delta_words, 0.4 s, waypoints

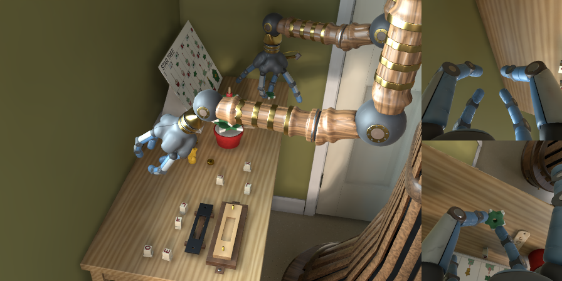R 225 956 1582, 0 100 0, -54 0 -84, 28, tips 0 -23 178, 134 0 166, 0 24 178, -135 0 166. L -174 863 1063, -60 77 22, 80 54 28, 55, tips 0 38 179, 38 0 179, 0 -37 179, -37 0 179. Base. Camera 1034, 0 60 80, 100 0 0

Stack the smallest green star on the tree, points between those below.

R left 24 up 83 near 31 ccw 5 close 4t500501500i500500500m500498499r499500499 L right 0 open 1t500500500i499500500m500500500r500500500 B500500500
